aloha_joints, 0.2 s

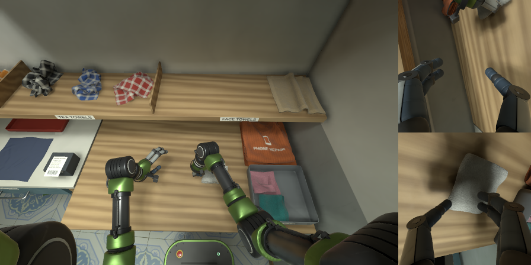R joints -24 10 78 22 -85 95, 490 -38 67, 11 -29 -95, 28 -91 31, 47, tips 0 -33 146, 12 32 147, -12 31 146. L joints 8 -14 121 12 -94 -40, 485 174 224, 69 -48 -54, -44 31 -84, 78, tips 0 48 146, 12 -47 147, -12 -47 147. Torso joints 772. Base. Head 0 54. Camera 106 1 968, 58 0 -81, 0 -100 0
[0.135, -0.251, 2.115, 0.202, -1.635, -0.705, 0.62, 0.000, 0.048, 0.146, 0.012, -0.047, 0.147, -0.012, -0.047, 0.147, -0.427, 0.178, 1.355, 0.377, -1.476, 1.660, 0.38, 0.000, -0.033, 0.146, 0.012, 0.032, 0.147, -0.012, 0.031, 0.146, 0.772, 0.000, 0.000, 0.000, -0.001, 0.951]

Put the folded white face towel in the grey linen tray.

[0.135, -0.251, 2.115, 0.202, -1.635, -0.706, 0.62, 0.000, 0.048, 0.146, 0.012, -0.047, 0.147, -0.012, -0.047, 0.147, -0.420, 0.181, 1.350, 0.387, -1.454, 1.703, 0.37, 0.000, -0.033, 0.145, 0.012, 0.032, 0.146, -0.012, 0.032, 0.146, 0.772, 0.000, 0.000, 0.000, 0.000, 0.951]
